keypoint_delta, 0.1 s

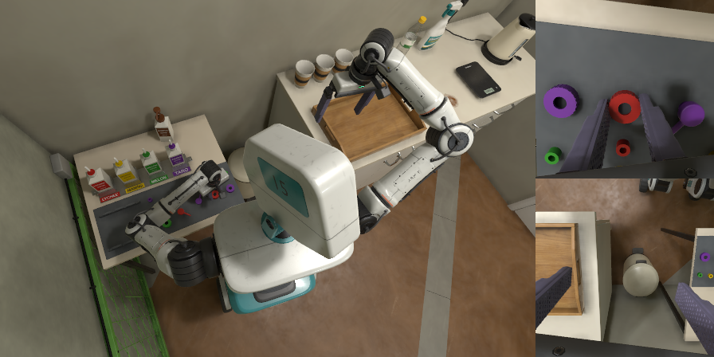R 306 710 534, 0 100 0, -96 0 -29, 128. L -95 1211 427, 0 100 0, -76 0 -65, 36. Base. Camera 1231, 11 91 39, 99 -12 0

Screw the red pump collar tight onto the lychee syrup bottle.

L500499500507500506493500494 B500500500
